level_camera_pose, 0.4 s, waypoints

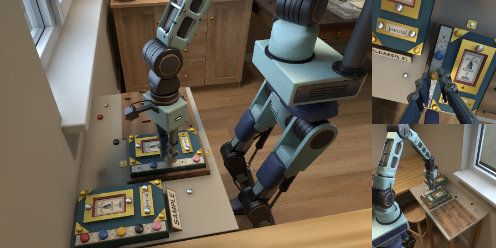R -48 554 528, 0 100 0, -65 0 76, 18. Base. Camera 632, 0 65 76, 100 0 0
R488638382500600500435500576018 B500500500

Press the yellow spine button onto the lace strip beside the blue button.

R487640382499600500435500576001
